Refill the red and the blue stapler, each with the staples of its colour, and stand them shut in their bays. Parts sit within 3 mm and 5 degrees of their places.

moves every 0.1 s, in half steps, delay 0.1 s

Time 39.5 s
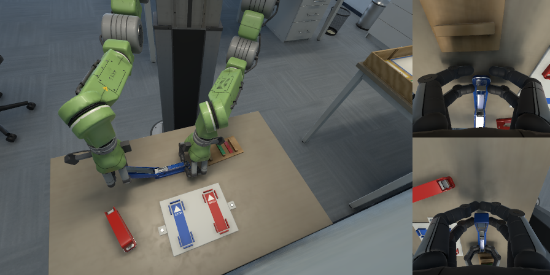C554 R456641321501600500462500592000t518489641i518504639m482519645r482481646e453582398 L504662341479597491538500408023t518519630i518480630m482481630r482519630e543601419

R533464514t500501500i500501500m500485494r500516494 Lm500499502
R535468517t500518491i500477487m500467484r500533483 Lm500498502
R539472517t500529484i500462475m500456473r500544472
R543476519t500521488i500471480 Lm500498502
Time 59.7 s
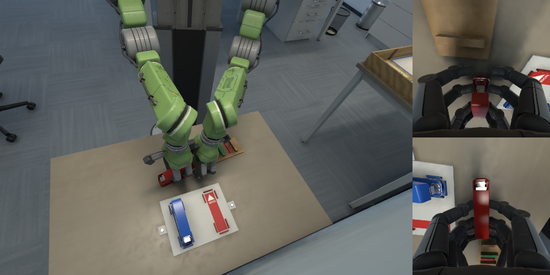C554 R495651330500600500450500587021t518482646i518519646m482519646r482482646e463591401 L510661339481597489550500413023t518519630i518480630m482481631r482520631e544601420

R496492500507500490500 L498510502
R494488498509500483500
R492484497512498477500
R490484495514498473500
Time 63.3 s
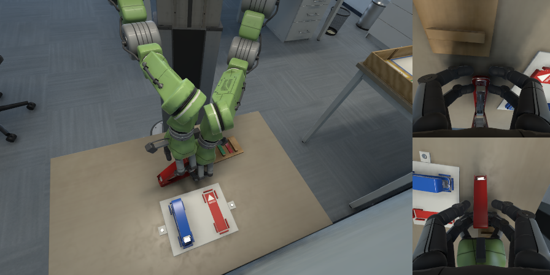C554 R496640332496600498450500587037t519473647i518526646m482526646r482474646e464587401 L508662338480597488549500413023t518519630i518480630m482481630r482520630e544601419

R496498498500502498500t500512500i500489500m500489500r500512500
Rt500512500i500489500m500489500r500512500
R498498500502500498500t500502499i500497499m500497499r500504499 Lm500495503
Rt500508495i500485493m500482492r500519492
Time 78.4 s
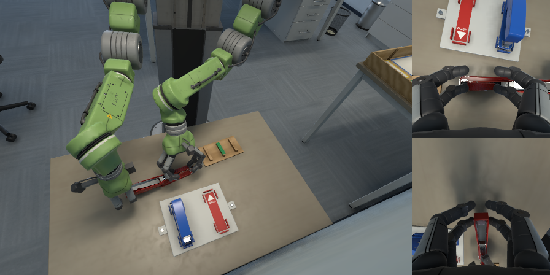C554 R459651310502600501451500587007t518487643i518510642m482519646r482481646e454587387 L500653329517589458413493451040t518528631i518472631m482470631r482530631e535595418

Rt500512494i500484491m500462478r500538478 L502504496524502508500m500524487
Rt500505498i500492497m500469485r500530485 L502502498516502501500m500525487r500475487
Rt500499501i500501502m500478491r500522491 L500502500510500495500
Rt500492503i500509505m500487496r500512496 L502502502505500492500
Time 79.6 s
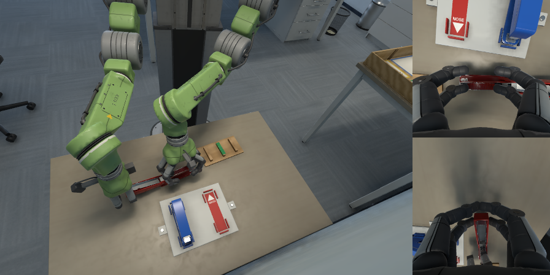C554 R459651310501600501451500587000t518493640i518503638m482518645r482481645e454587387 L500655328514596476413500451040t518528631i518472631m482470631r482530631e532592409

Rt500496501i500505502m500483493r500517493 Lm500528485
Rt500490504i500514506m500492498r500508498 Lm500528484r500472484
Rt500487505i500518507m500498500r500502500
Rt500495502i500507503m500490497r500510497 Lt500505502i500494503m500524490r500475490
Rt500514494i500482491m500472487r500528487 Lt500509508i500488511m500523501r500477501
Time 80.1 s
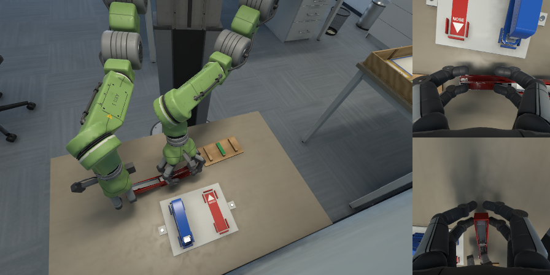C554 R459651310501600501451500587014t518483644i518514643m482520646r482480646e454587387 L500655328514596476413500451040t518528631i518472631m482470631r482530631e532592409

Rt500528484i500463476m500457473r500543473 Lt500511511i500488511m500523503r500477503
Rt500525486i500467478m500457472r500543472 Li500492508m500519506r500481506
Rt500513493i500481489m500460476r500540476 Lm500517504r500484504
Rt500507497i500490496m500468484r500533484 Lt500501501m500514502r500487502
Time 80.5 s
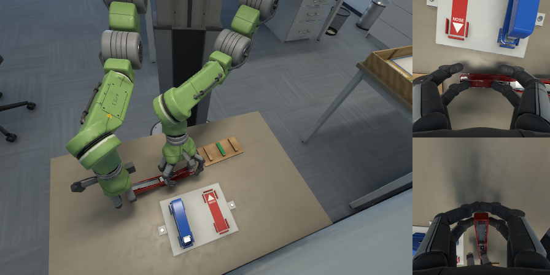C554 R459651310502600501451500587000t518493640i518503637m482518645r482481645e454587387 L500654328513596476413500451064t518539641i518459642m482471641r482528640e532591409

Rt500500499i500499501m500477490r500524490 Lt500504502m500512500r500491501
Rt500494502i500507504m500486495r500515495 Lt500501500m500509498r500495500
Rt500488504i500516506m500496499r500505499 Lm500507497r500498500
Rt500488504i500518506m500498499r500502499 L506508500t500499499m500505497r500501500
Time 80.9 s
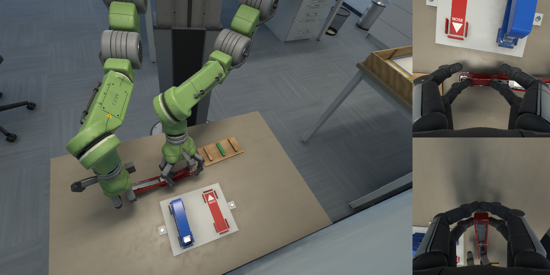C554 R459651310502600501451500587000t518490641i518504640m482519646r482481646e454587387 L499653328512596476413499452068t518542644i518459643m482471646r482526643e532591409

Rt500503499i500496498m500481492r500519492 L506506502m500502497r500504501
Rt500521490i500472484m500464481r500536480 L506504502m500500497r500507501
Rt500529484i500462475m500456472r500544472 Lm500497498r500509501
Rt500519489i500474482m500457473r500543473 L504504502m500495499r500511501
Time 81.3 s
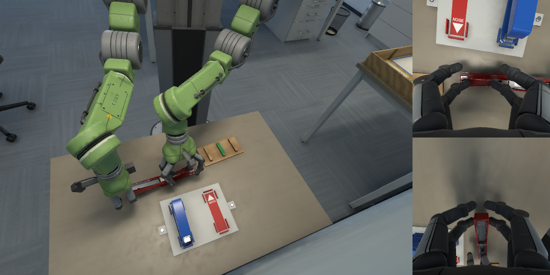C554 R459651310501600501451500587001t518490641i518507640m482519645r482481645e454587387 L500653328513596476412499452066t518541643i518459643m482471643r482527643e532591409

Rt500510495i500486492m500464480r500536480 Lm500493500r500513501
Rt500504498i500495498m500472487r500528487 Lm500492500r500514501
Rt500497502i500503503m500481493r500519493 Lm500492500r500513501
Rt500491503i500512505m500490497r500509497 Lm500492501r500511501
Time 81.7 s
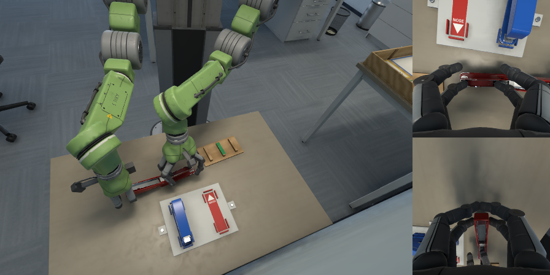C554 R459651310501600501451500587000t518492640i518503638m482519645r482481645e454587387 L500653328513596476412499452066t518541643i518459643m482466642r482536642e532591409

Rt500486505i500518507m500498500r500502500 Lm500493501r500510501
Rt500496501i500506502m500488496r500512496 Lm500493501
Rt500514494i500482491m500470486r500530486 Lm500493501
Rt500529484i500463475m500456472r500544472 Lm500493501
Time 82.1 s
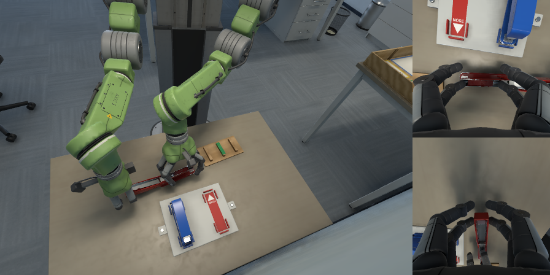C554 R459651310501600501451500587017t518482644i518515644m482520646r482480646e454587387 L500653328513596476412499452066t518541643i518459643m482462642r482541642e532591409

Rt500524487i500469479 Lm500493501r500506501
Rt500514492i500480487m500459474r500541474 Lm500493501
Rt500508496i500489494m500466482r500534482 Lr500505501
Rt500501499i500497499m500474488r500526488 Lm500493501
Rt500495502i500506503m500484494r500516494 Lr500504501
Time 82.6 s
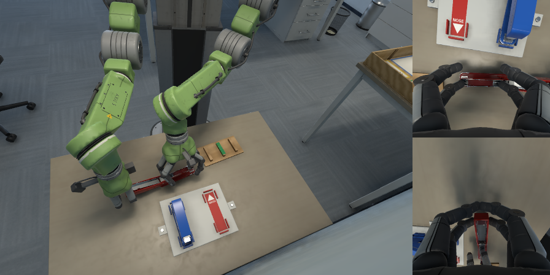C554 R459651310501600501451500587000t518493640i518503638m482519645r482481645e454587387 L500653328513596476412500452067t518541643i518459643m482460642r482543642e532591409

Rt500488504i500515506m500493498r500506498
Rt500487505i500518507m500498500r500502500 Lm500493501
Rt500500501i500501500m500484494r500516494 Lr500503501
Rt500518491i500476487m500467483r500533483
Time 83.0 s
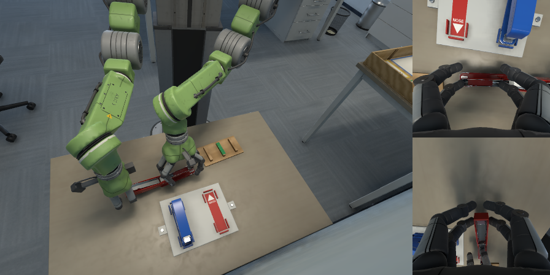C554 R459651310502600501451500587016t518482644i518515643m482520646r482480646e454587387 L500653328513596476412500452067t518541643i518459643m482459643r482543643e532591409

Rt500529484i500462475m500456472r500544472
Rt500522487i500471481 Lr500503501
Rt500511494i500485491m500463478r500538478
Rt500505498i500493498m500471486r500530486 Lr500502501
Rt500498501i500502502m500479491r500521491
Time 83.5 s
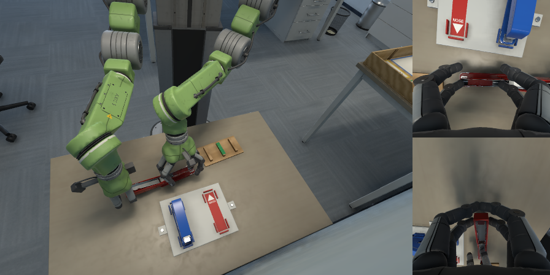C554 R459651310501600501451500587000t518493640i518503637m482518645r482481645e454587387 L499653328513596476412500452067t518541643i518459643m482458643r482542643e532591409

Rt500492503i500510505m500489496r500512496 Lm500495500
Rt500486505i500519507m500499500r500502500 Lr500502501
Rt500491503i500513505m500494498r500506498
Rt500509496i500488494m500476489r500525489 Lr500501500
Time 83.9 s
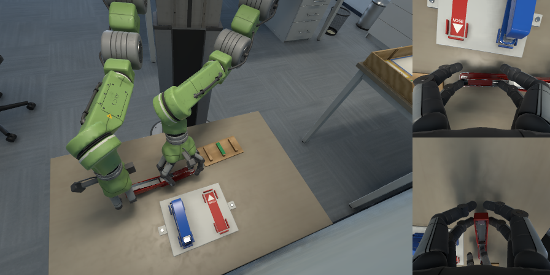C554 R459651310501600501451500587016t518482644i518515644m482520646r482480646e454587387 L499653328513596476412499452067t518541643i518459643m482458643r482542643e532591409

Rt500526487i500466480m500460477r500541477
Rt500527485i500464476m500457472r500544472
Rt500515492i500479487m500459475r500542475
Rt500508496i500489494m500466482r500534482 Lm500496501
Rt500502500i500497500m500475489r500526489 L504502504
Rt500495502i500506503m500484494r500517494 L504494504i500501499m500497500r500501500
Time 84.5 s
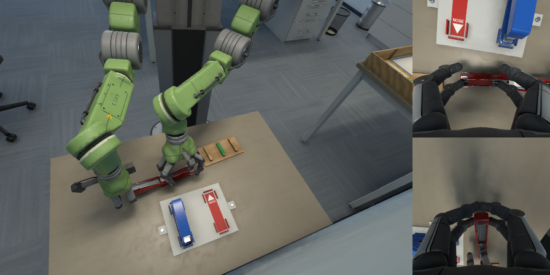C554 R459651310502600501451500587000t518493640i518503638m482518645r482481645e454587387 L500653328513596476412500452067t518541643i518459643m482458643r482541643e532591409

Rt500489504i500515506m500494498r500507498 L506488504500490502500t500495494i500506492m500505492r500495492
Rt500487504i500518506m500498499r500502499 L508484507499480508500t500489489i500512488m500512488r500488488
Rt500497501i500504502m500488496r500512496 L509486511499464518500t500489489i500511490m500512489r500488489
Rt500516493i500479490m500470486r500530486 L513490515498448524500t500493493i500510494m500511494r500489494
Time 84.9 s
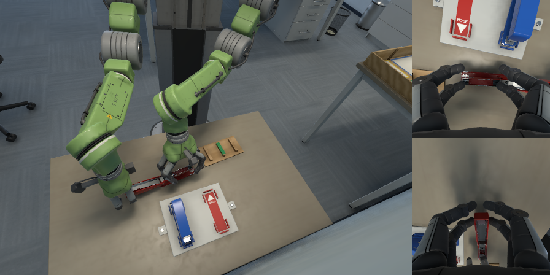C554 R459651310502600501451500587016t518483644i518515643m482520646r482480646e454587387 L500651329513596477416498446054t518535637i518466636m482464636r482535636e533591410

Rt500529484i500462475m500456472r500544472 L515498517500438528500i500509498m500509498r500491498
Rt500524487i500468479m500457473 L515502517502436528500t500498500i500506500m500505500r500495500
Rt500513493i500482489m500461477r500539477 L515504517504436526500t500496500i500505500m500505500r500495500
Rt500506497i500491496m500468484r500531484 L515504517506436527500t500494500i500504500m500504500r500496500
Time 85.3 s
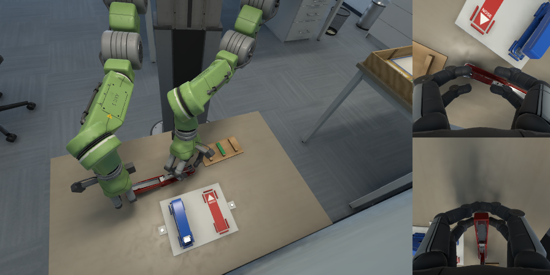C554 R459651310501600501451500587000t518493640i518503638m482519645r482482645e454587387 L502650332503598480446485417036t518528631i518477631m482476631r482523631e537593413

Rt500499500i500499500m500477490r500523490 L515506515506436527500t500493500m500504500
Rt500493503i500508504m500486496r500513496 L515508515508436525500
Rt500487504i500517506m500496499r500503499 L513508517510436525500t500499500m500501500
Rt500488504i500517506m500498499r500502499 L513508515512434525500t500499499i500506498m500506498r500494498
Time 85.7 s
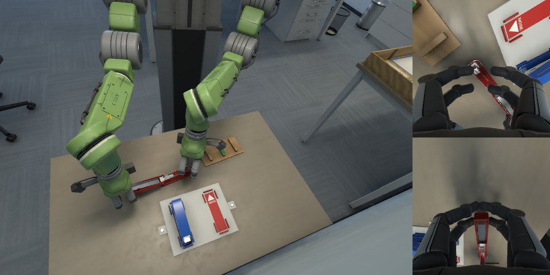C554 R459651310501600501451500587000t518490641i518505639m482519646r482481646e454587387 L505651335493598484492483402025t518521631i518480630m482480631r482520630e540596416

Rt500505498i500494497m500479491r500521491 L513510515514436523500t500499500i500500501m500501500r500500501
Rt500523489i500470483m500463479r500538479 L513512513515440521500t500497498i500504498m500504498r500496498
Rt500528485i500462476m500456473r500544473 L511516513511454515500t500499500i500497501m500497501r500503501
Rt500518490i500475484m500457473 L507520509507474509500
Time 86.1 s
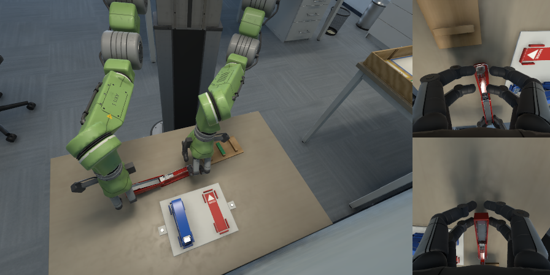C554 R459651310501600501451500587000t518491641i518506639m482519645r482481645e454587387 L507654338483598488538495408021t518520630i518483630m482483630r482517630e543598418

Rt500510495i500487493m500464481r500535481 L502526504504488504500m500497501
Rt500503499i500495499m500473488r500527488 L500532502
Rt500497501i500504502m500482493r500518493 L500532502
R502496502t500490504i500513506m500491498r500508498 L500526502
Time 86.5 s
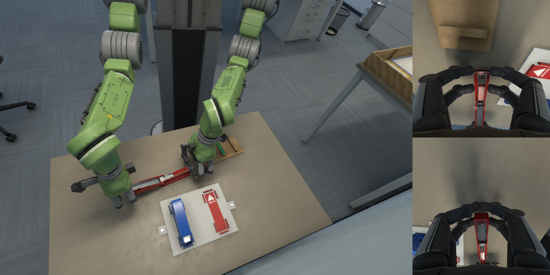C554 R459651310501600501451500587000t518492640i518503639m482519645r482481645e454587387 L508659338480597489550500413023t518519630i518481631m482481630r482519631e544599419

R502486504t500487505i500518507m500498500r500502500 L500514502
R506476504500498500500t500496501i500506502m500488496r500512496 L502506502
R510468507t500515493i500481489m500470485r500530485 L502506504
R512462507t500529484i500462475m500456472r500544472 Lm500500501
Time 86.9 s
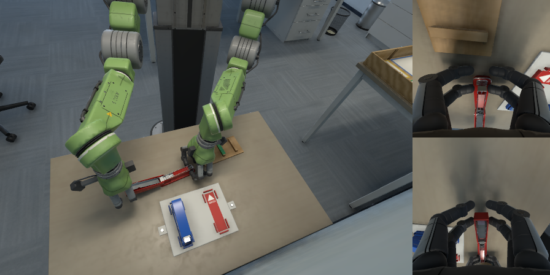C554 R459649311502600501451500587019t518481645i518517645m482520646r482480646e454587387 L508662338480597489550500413023t518519630i518481631m482481630r482519630e544600419

R515458509t500523487i500468479
R519458511t500513493i500482490m500461477r500540477 Lr500501502
R525458516t500506497i500491496m500469484r500532484 Lm500499502
R529462518t500499500i500500501m500477490r500523490
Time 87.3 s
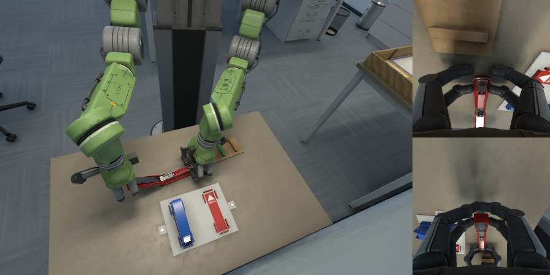C554 R462641312501600500450500587000t518493640i518502638m482518645r482481645e455585389 L508662338480597489550500413023t518520630i518481631m482481629r482519629e544600419

R535466521t500493502i500508504m500487495r500514495
R537470521t500487504i500518506m500497499r500504499 Lm500499502
R538474523t500488505i500518507m500498500r500502500 Lr500501502
R538478525t500506498i500494497m500479491r500521491 Lm500499503r500502503
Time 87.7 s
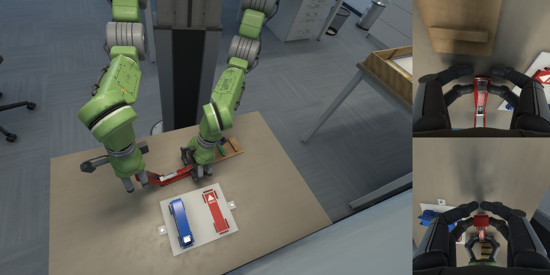C554 R469634316501600500450500587007t518486642i518509642m482519646r482480646e457583391 L508662338480597489550500413023t518520630i518481631m482481630r482519630e544600419

R540484525t500519492i500475487m500468484r500533484
R542488525t500527485i500463477m500459474r500542474
R544494527t500518490i500475484m500459475r500542474
R544498525t500510495i500486493m500464481r500536480
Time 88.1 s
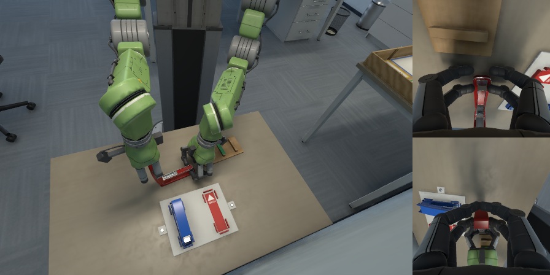C554 R477631321501600500450500587000t518493640i518503638m482518645r482481646e459582394 L508662338480597489550500413023t518520630i518481631m482481631r482519630e544600419

R544504525t500504498i500495498m500473487r500528487 Lm500498502
R542510527t500497501i500503502m500482493r500519492
R540516525t500491503i500512505m500491497r500509497 Lr500503502
R536518523t500487505i500518507m500499500r500502500
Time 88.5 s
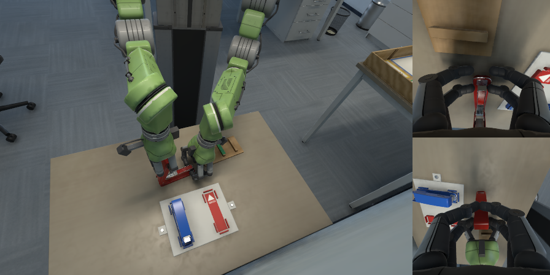C554 R486632326501600501450500587000t518491640i518504639m482518645r482480646e461584397 L508662338480597489550500413023t518520630i518481631m482481631r482519630e544600419

R533522520t500494503i500509504m500492498r500510497
R529522518t500509497i500489495m500478491r500524490
R523520516498500502500t500510497i500487495m500481493r500521492
R517516511498500504500t500499500i500500499m500493497r500509497
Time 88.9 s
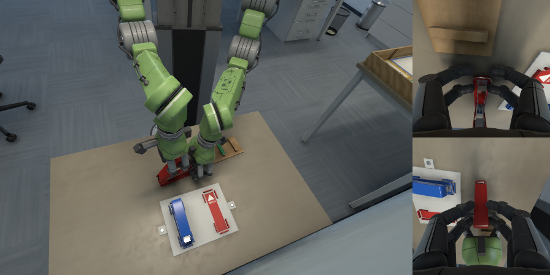C554 R493636330501600501451500587014t518484644i518514644m482518645r482479646e463586399 L508662338480597489550500413023t518520630i518481631m482481630r482519630e544600419

R509510509498500504500t500485505i500518506m500505501r500498500 Lm500497502
Rt500483504i500521506m500508501r500494500 Lr500504503
R500500502500500498500m500509501r500494500
R498502500502500496500t500496501m500506501r500495501
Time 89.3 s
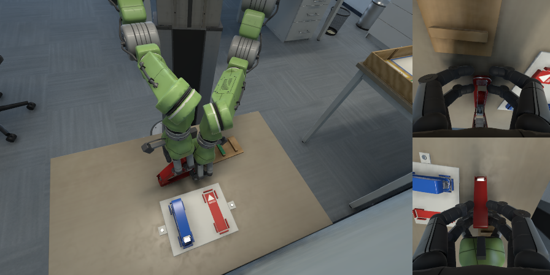C554 R495639331498600499451500587027t518477646i518520645m482521646r482477646e463588401 L508662338480597489550500413023t518520630i518481631m482481630r482519630e544600419

R494506498507500488500m500502500r500498500
R490510495514498477500i500501500
R488514493518500469500r500501500
R486516493518500467500 Lr500505503
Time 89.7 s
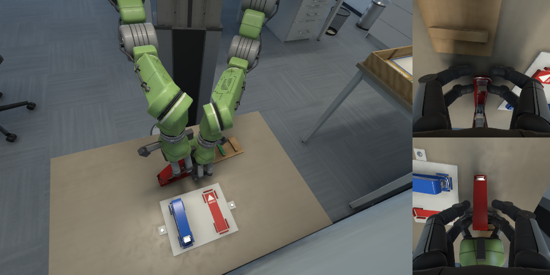C554 R494640331507600504450500587037t518473647i518527646m482526646r482473646e462588399 L508662338480597488550500413023t518520630i518481631m482481630r482519630e544600419

R486518493519500465500
R486518493519500465500 Lm500496503
R488514495516500469500
R490512497514500477500
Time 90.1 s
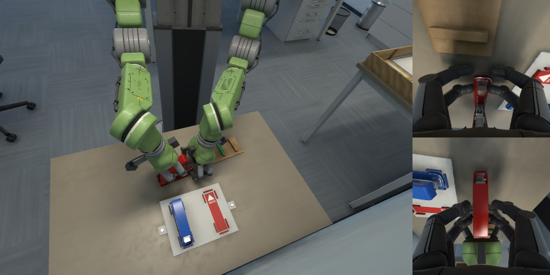C554 R493644330531593518450500587037t518473647i518527646m482526646r482473647e458589394 L508662338480597488550500413023t518520630i518481631m482481630r482519630e544600419

R494506498509500487500
R498502500
Lr500506503
hold
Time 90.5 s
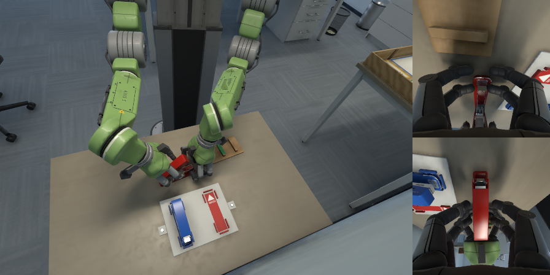C554 R491645329541588524450500587037t518473647i518527646m482526646r482474647e456589390 L508662338480597489550500413023t518520630i518481631m482481630r482519630e544600419

hold
R498498500502502494500
R494498498505504488500t500503500i500498500m500498500r500503500
R492496495507504486500t500505500i500496500m500496500r500505500 Lm500495503
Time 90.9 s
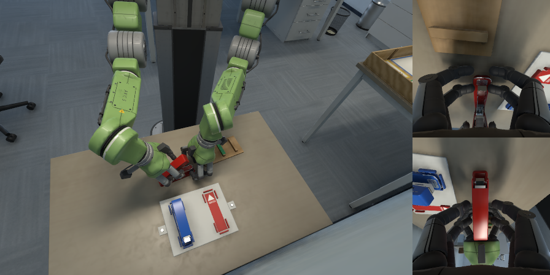C554 R491645329543587524451500587037t518473647i518527646m482526646r482474647e456589390 L508662338480597488550500413023t518520630i518481631m482481631r482520631e544600419

R494496498505504490500t500505500i500496500m500496500r500505500
R498498500502502494500t500505500i500496500m500496500r500505500
Rt500505500i500496500m500496500r500505500
R502500502500500502500t500501500i500496501m500496501r500501500
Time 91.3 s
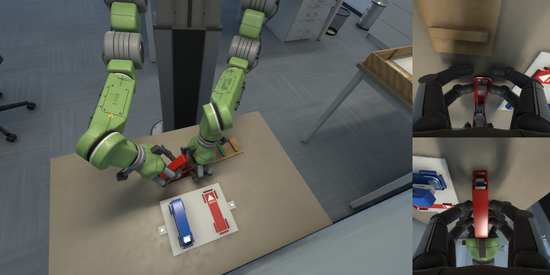C554 R490645328549583526453500588029t518478647i518523646m482522646r482478647e455589389 L508662338480597488550500413023t518520630i518481631m482481631r482520631e544600419

R502500502498500506500i500496500m500496500
R506504506493500514500t500503499i500499500m500499500r500503499
R510506507488500521500t500516494i500482493m500481492r500522492
R513510509484500527500t500529487i500466482m500465481r500538480
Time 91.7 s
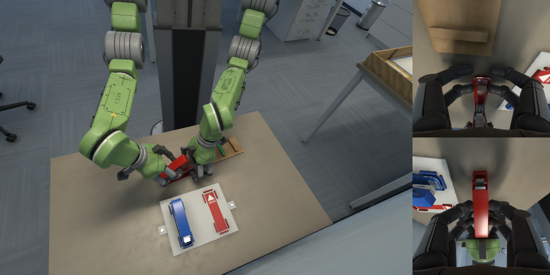C554 R491645329546585525453500588026t518479647i518520647m482520647r482478647e455589390 L508662338480597488550500413023t518520630i518481631m482481631r482520631e544600419

R513510509484500529500t500535480i500456471m500455470r500547469
R513510509484500531500m500456471r500545470 Lm500495503
R511512509484500531500t500533481m500456472r500545471
R512512507484500529500i500456472
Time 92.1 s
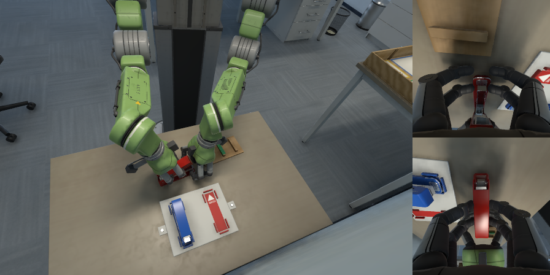C554 R493647330527595515453500588021t518482646i518519646m482519646r482482646e459590396 L508662338480597489550500413023t518520630i518481631m482480631r482520631e544600419

R510510507484500527500 Lr500504503
R508510505486500523500
R506508504489500519500
R504506504491500517500
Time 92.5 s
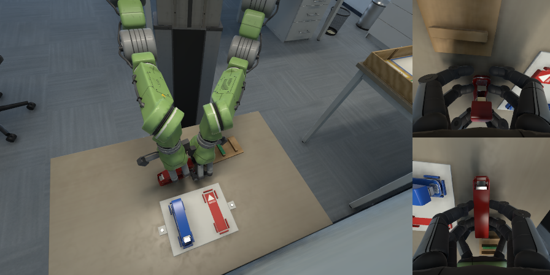C554 R494650331508600504453500588021t519482646i518519646m482519646r482482646e461592400 L508662338480597488550500413023t518520630i518481631m482480631r482520631e544600419

R504504504493500514500
R502504502493498510500
R502504502495498508500
R500500502500500502500 L502502504
